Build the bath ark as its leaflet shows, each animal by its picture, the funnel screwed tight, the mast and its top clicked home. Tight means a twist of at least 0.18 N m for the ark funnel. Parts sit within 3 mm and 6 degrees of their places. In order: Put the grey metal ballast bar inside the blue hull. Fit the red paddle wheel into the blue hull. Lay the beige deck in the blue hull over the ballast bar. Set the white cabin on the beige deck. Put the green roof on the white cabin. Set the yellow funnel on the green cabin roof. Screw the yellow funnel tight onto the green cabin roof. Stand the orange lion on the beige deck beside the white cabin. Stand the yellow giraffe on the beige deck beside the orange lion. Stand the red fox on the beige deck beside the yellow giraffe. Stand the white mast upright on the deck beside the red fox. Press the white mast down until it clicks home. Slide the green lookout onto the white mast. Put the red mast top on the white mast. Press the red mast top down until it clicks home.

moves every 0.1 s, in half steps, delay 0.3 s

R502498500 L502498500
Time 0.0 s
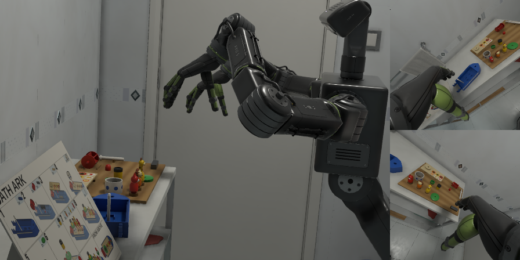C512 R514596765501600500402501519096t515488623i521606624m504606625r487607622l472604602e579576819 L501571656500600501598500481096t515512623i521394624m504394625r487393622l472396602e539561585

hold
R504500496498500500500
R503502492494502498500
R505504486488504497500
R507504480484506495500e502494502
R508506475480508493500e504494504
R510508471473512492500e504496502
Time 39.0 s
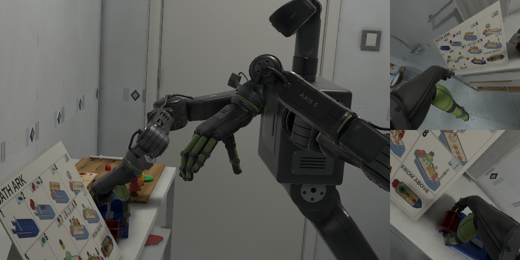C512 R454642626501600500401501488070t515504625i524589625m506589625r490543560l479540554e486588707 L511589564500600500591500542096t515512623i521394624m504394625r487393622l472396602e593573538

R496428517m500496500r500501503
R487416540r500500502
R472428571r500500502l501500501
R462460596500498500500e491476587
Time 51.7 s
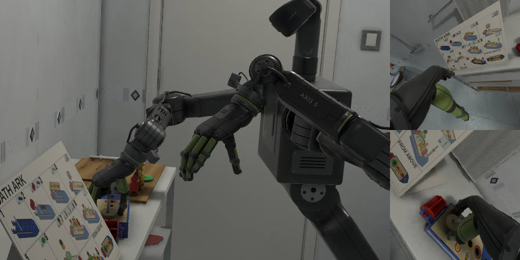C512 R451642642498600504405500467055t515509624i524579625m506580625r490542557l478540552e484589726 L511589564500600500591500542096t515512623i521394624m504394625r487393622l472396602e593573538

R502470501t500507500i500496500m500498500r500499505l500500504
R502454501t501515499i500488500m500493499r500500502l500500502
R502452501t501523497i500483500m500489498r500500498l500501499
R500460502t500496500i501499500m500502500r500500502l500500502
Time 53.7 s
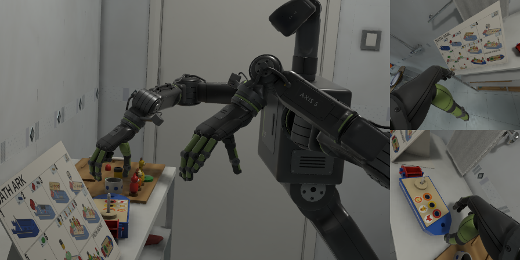C512 R448630694499600501420500440068t515506624i524588625m506588625r490540566l479539560e501581774 L511588564500600500591500542096t515512623i521394624m504394625r487393622l472396602e593573538

R495526588500484500500
R497536554500490500500
R498532527
R500516510
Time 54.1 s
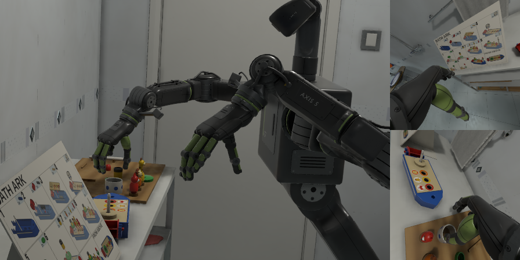C512 R446634714500600499427499432068t515506624i524588625m506588625r490540566l479539560e515580787 L511588565500600500591500542096t515512623i521394624m504394625r487393622l472396602e593573538

hold
hold
hold
hold
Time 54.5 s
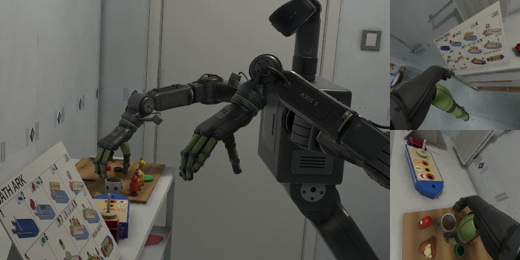C512 R446638718500600500428500430068t515506624i524588625m506588625r490540566l479539560e517582788 L511588565500600500591500542096t515512623i521394624m504394625r487393622l472396602e593573538

hold
hold
R500500500
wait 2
R502498500
hold
R502500500
R502514501
R503530503
R503532503
R502526501
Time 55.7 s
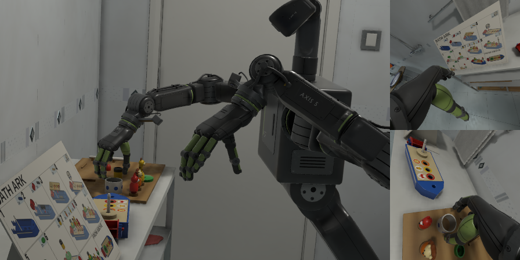C512 R446639717500600500428500430068t515506624i524588625m506588625r490540566l479539560e516582788 L511588565500600500591500542096t515512623i521394624m504394625r487393622l472396602e593573538

R502516500
hold
R500500502
hold
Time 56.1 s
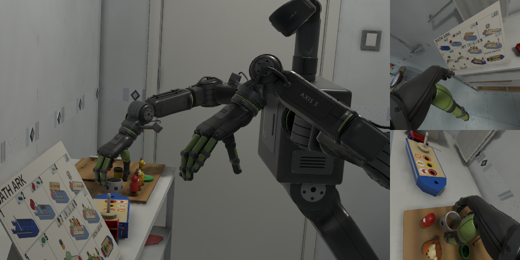C512 R446645718500600500428500430068t515506624i524588625m506588625r490540566l479539560e516584788 L511588565500600500591500542096t515512623i521394624m504394625r487393622l472396602e593573538

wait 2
Rt500506500i500494500m500495500
hold
Rt500506500i500494500m500495500
Rt500505500i500494500m500495500
Rt500504500m500495500
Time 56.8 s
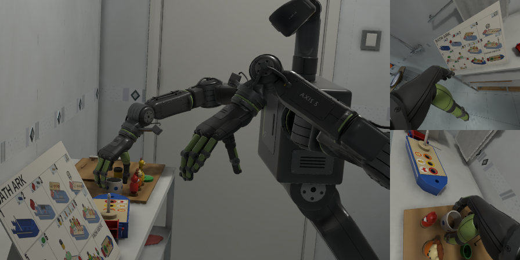C512 R446646718500600500428500430060t515510624i524584625m506585625r490540566l479539560e516584788 L511588565500600500591500542096t515512623i521394624m504394625r487393622l472396602e593573538

Rt500504500i500495500m500495500
Rt500504500i500495500m500495500
Rt500499500i499500500m500495500
Ri500501500m500495500
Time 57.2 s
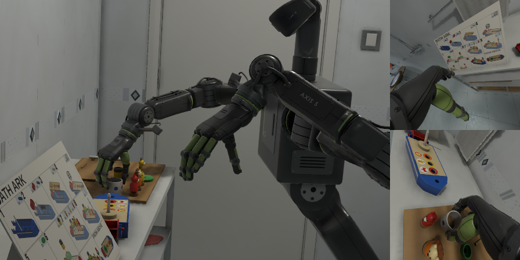C512 R446646718500600500428500430049t515514624i524578625m506579625r490540566l479539560e516584788 L511588565500600500591500542096t515512623i521394624m504394625r487393622l472396602e593573538

Rt500504500i500498500m500499500
Rt501513499i500494500m500497499r500500498l500501498
Rt501520497i499491499m500495498r500500497l500500497
R503486495m500493498l501500497
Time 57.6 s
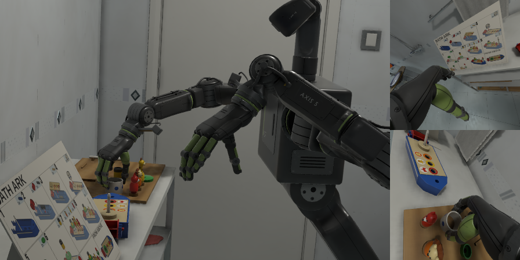C512 R446646718500600500428500430049t515513624i524577625m506575626r490540566l479539560e516584788 L511588565500600500591500542096t515512623i521394624m504394625r487393622l472396602e593573538

R503462487t501518497i499490499m500491498r500500497l501500497
R504446466500502500500i499489498r500500497
R506444435500506500500l500500498
R507450410500510500500r500500497l500500498e452486463
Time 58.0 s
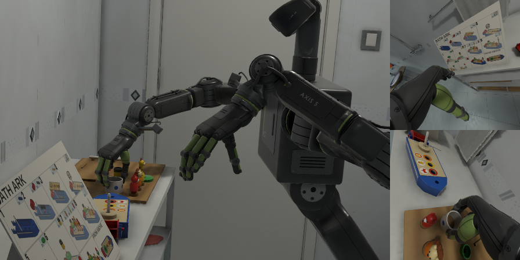C512 R446641716500600500428500431045t515516624i524576626m506576625r490540562l479539556e516583788 L511588565500600500591500542096t515512623i521394624m504394625r487393622l472396602e593573538

R508460397500510500500e442486450
R509466393500510502500t501518497i499491499r500500497l500501498e437492437
R510468390500512502500e438494431
R510468390498512500500e440494422
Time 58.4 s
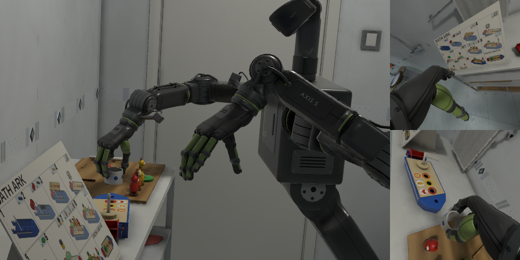C512 R448632699500600500424500435045t515516624i524576625m506576625r491540559l479539554e507581780 L511588565500600500591500542096t515512623i521394624m504394625r487393622l472396602e593572538

R512468390498512500500i498490498r499501499l500501499e441490412
R510470390499512502500e445486404
R510472392500510502500
R510472392500510500500r500501499l500501499
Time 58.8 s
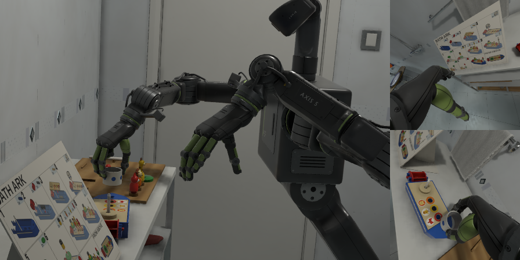C512 R450625675499600500419499442045t515516624i524576626m506576625r490540558l479540552e493579763 L511588564500600500591500542096t515512623i521394624m504394625r487393622l472396602e594572538

R512476390498512500500
R511502411498510500500
R505540447r500502499
R502562481500502500500
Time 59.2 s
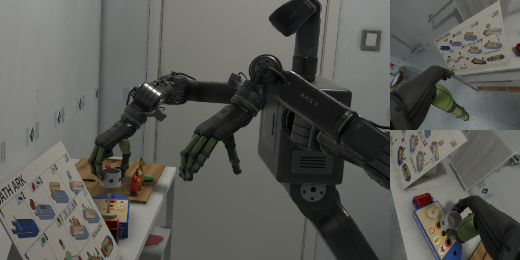C512 R452620648498600500414499449045t515516624i524576625m506576625r490542556l478542551e485577740 L511589564500600500591500542096t515512623i521394624m504394625r487393622l472396602e593572538

R501554498e501528489
R501536504e501516498
Re500502500
R502504501
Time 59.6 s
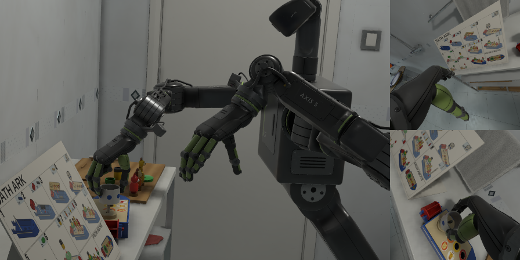C512 R452631643499600500413499451045t515516624i524576625m506576625r490543556l478542551e484582733 L511588565500600500591500542096t515512623i521394624m504394625r487393622l472396602e593572538

hold
hold
hold
hold
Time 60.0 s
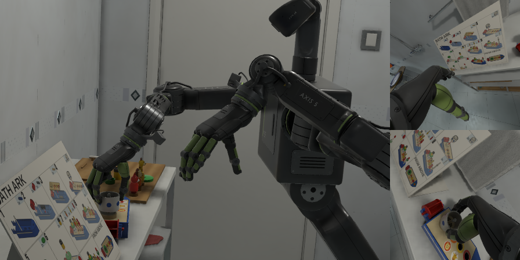C512 R452633643498600500413499451045t515516624i524576625m506576625r490543556l478542551e484583733 L511589564500600500591500542096t515512623i521394624m504394625r487393622l472396602e593573538

hold
R503496503
hold
hold
R501498504
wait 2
R500502502
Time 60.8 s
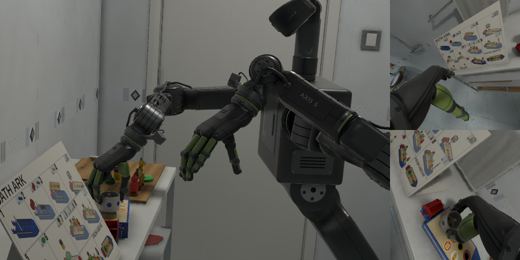C512 R452633643498600500413499451045t515516624i524576625m506576625r490543556l478542551e484583733 L511589564500600500591500542096t515512623i521394624m504394625r487393622l472396602e593573538

R500508500
R500512500
R500514502498500499500
R500516502
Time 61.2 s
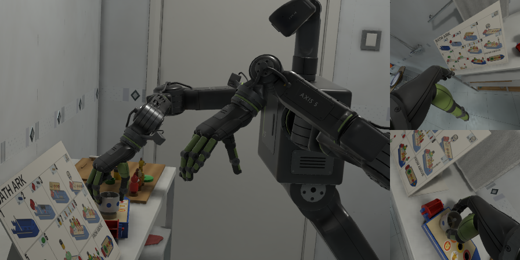C512 R452634643499600500413499451045t515516624i524576625m506576625r490543556l478542551e484583733 L511589564500600500591500542096t515512623i521394624m504394625r487393622l472396602e593573538

R500516502
R500510502
hold
hold
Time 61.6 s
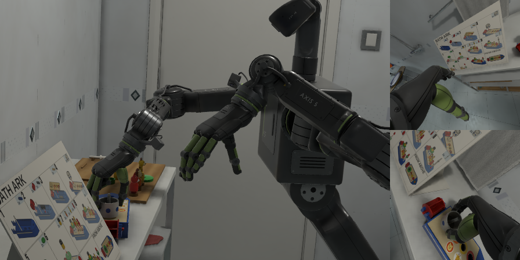C512 R452638643499600499413499451045t515516624i524576625m506576625r490543556l478542551e484586733 L511589564500600500591500542096t515512623i521394624m504394625r487393622l472396602e593573538

R502500501
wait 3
Rt500509499i500495499m500495499
Rt500501500i500500501m500499500
Rt500498500i500502500m500502500
Rt500496500i500504500m500504500
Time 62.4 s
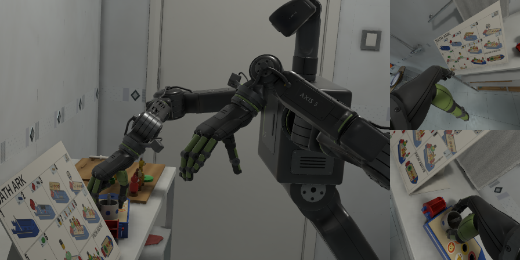C512 R452638643499600499413499451045t515516624i524576625m506576625r490543556l478542551e484586733 L511589564500600500591500542096t515512623i521394624m504394625r487393622l472396602e593573538

Rt500490500i500510500m500512500r500499502l500499501
Rt500486500i500514500m500515500r500496504l501497503
Rt500491500i499511500m500511500r500499505l500499504
Rr500499503l500499503
Ri500501500r500501504l500501504
